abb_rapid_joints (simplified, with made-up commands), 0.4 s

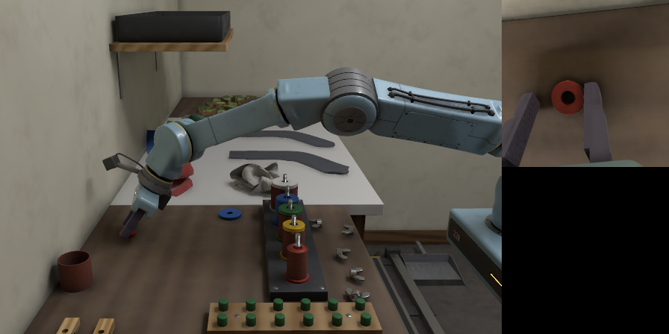R joints -8 72 -29 45 38 43 136, 871 -7 22, 55 7 -83, 13 -99 0, 45. Torso joints 468. Base. Camera 635 910 444, -1 -95 -32, -100 1 0
MoveAbsJ [-7.8,72.1,-28.8,45.1,37.6,43.4,135.5], v10, fine, tool0;
g_MoveTo 44.5;
Set_torso [468.3];
Set_base [0.0,0.0,0.0];

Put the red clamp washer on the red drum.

MoveAbsJ [-7.9,72.6,-28.5,45.2,38.0,42.6,135.6], v20, fine, tool0;
